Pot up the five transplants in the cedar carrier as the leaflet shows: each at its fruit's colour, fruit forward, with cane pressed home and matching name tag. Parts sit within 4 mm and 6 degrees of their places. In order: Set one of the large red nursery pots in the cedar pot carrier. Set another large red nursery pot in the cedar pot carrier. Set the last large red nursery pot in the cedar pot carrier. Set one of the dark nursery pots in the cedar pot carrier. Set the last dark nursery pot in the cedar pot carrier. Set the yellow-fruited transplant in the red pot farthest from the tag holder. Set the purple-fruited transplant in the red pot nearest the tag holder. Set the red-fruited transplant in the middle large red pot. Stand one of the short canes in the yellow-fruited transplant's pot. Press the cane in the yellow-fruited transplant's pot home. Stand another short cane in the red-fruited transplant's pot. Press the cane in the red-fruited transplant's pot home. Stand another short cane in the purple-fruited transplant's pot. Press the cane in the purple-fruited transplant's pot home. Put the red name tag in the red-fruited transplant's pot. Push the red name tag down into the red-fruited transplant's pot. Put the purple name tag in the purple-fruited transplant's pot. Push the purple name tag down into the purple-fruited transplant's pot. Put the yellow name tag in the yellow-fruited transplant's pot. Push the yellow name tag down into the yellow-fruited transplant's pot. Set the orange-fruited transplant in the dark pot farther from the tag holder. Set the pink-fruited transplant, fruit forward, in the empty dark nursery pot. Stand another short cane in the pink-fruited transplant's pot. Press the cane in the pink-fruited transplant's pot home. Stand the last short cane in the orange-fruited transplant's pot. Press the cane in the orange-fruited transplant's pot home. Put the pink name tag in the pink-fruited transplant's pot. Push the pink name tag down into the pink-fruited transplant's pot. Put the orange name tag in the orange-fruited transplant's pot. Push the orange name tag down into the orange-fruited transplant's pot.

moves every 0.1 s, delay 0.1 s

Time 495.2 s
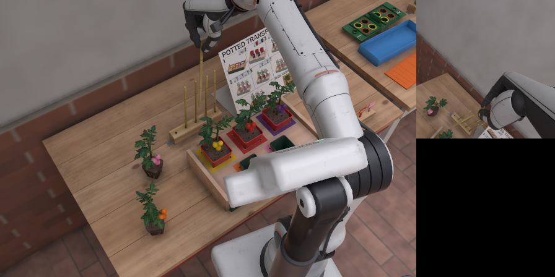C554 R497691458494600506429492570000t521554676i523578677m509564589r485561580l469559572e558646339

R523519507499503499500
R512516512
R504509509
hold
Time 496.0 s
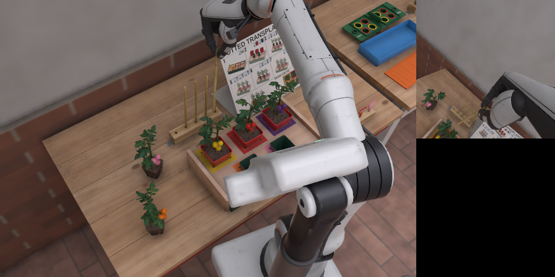C554 R506698461495600505431493572000t521554676i523578677m509564589r485561580l469559572e558646338

hold
R499512496502501499500
R498527494503501497500
R499539495502500498500
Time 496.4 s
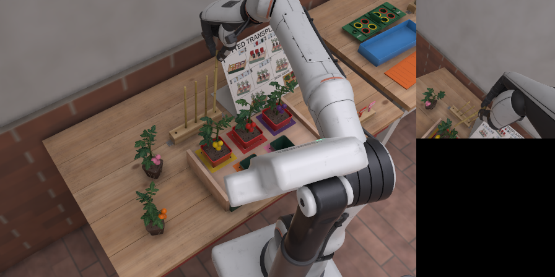C554 R505702461496600507432493573000t521554676i523578677m509564589r485561580l469559572e559646336

R501545498
R501548500
R500548500501500500500
R500547500
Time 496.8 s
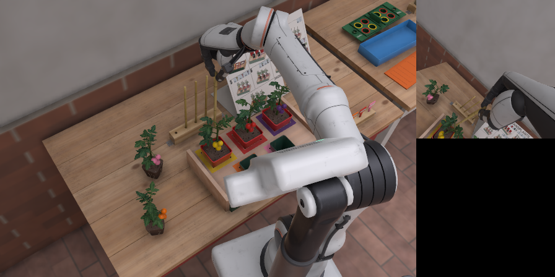C554 R505722460498600508431493572000t521554676i523578677m509564589r485561580l469559572e559646335

R501545499
R501536499
R501527499
R501513500
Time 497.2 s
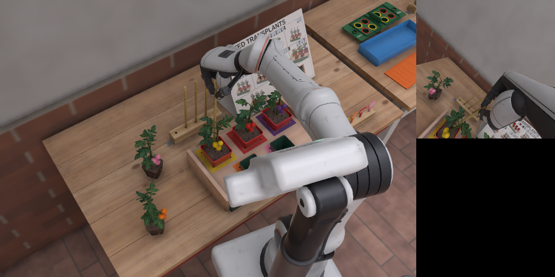C554 R505740460498600508431493572000t521554676i523578677m509564589r485561580l469559572e558646339

R501504500
hold
hold
hold
